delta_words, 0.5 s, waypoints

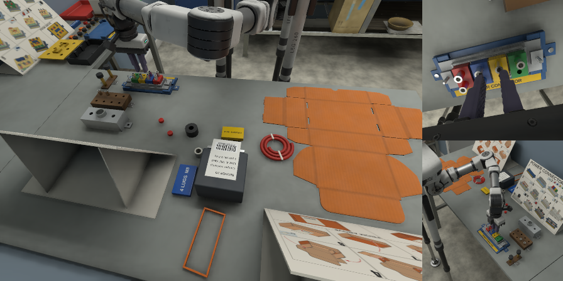R -295 435 667, 0 100 0, -98 0 21, 21. Base. Camera 524, -6 81 59, 100 7 0

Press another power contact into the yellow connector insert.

R left 131 down 14 near 62 ccw 1 B500500500
